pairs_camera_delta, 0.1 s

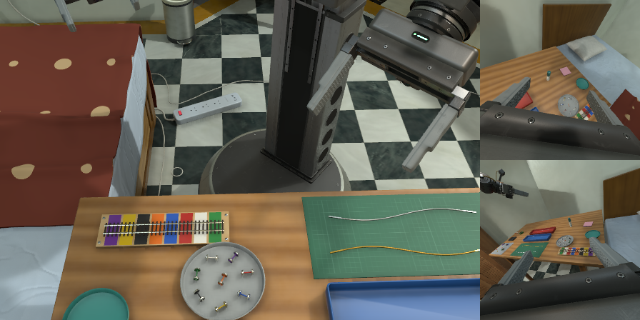R -248 -267 813, 43 81 -40, -90 39 -19, 110. L 132 -32 483, -57 82 5, -73 -53 43, 110. Camera 1514, 0 -64 -76

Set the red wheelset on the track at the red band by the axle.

R: position x=+0 y=-14 z=-16 | L: position x=+0 y=+0 z=+0
